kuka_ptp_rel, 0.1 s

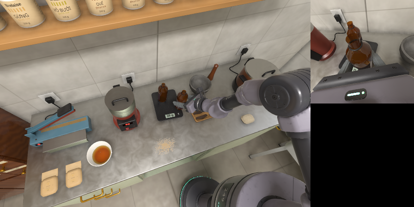R joints 47 57 107 133 42 2, 513 -379 120, 72 -26 -65, -34 -94 0, 58. Torso joints 282. Camera 439 94 864, 22 -45 -87, -89 -45 0

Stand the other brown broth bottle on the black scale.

PTP_REL {A1 -1.46, A2 2.16, A3 -3.36, A4 1.37, A5 -1.46, A6 0.88}
GRIP(53.8)
